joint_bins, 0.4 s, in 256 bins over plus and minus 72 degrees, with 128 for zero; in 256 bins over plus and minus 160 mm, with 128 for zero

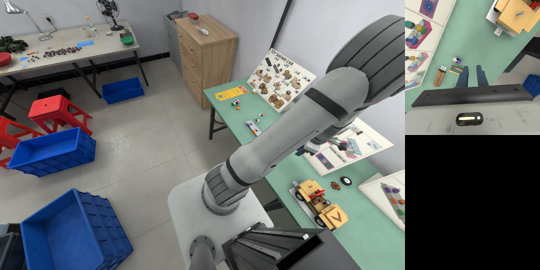R joints 89 27 118 0 34 57, 65 -459 140, 0 -1 -100, -55 84 0, 19. Torso joints 537. Base. Camera -12 119 757, 51 -24 -83, -42 -91 0

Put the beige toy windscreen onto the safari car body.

118 132 124 128 127 77 43 128 128 128 128
